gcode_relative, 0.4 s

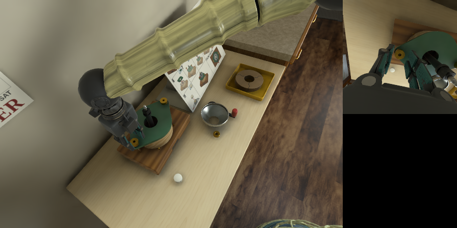R 836 69 164, 0 -1 -100, 2 -100 1, 38. Camera 526 183 675, 41 -41 -82, -80 -58 -12

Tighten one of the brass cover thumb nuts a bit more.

G91 G1 X0.1 Y0.6 Z-21.6 A0.0 B0.0 C-0.5 S0.0
